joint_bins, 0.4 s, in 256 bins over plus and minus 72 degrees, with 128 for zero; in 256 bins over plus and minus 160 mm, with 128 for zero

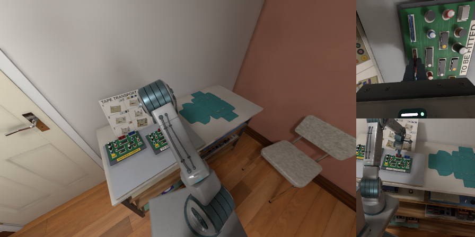R joints -25 44 -22 94 21 46 67, 604 92 70, 0 0 -100, -96 -29 0, 4. Torso joints 511. Base. Camera 3 128 727, 70 -20 -69, -27 -96 0

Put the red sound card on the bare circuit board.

129 132 129 128 129 125 127 0 128 128 128 128
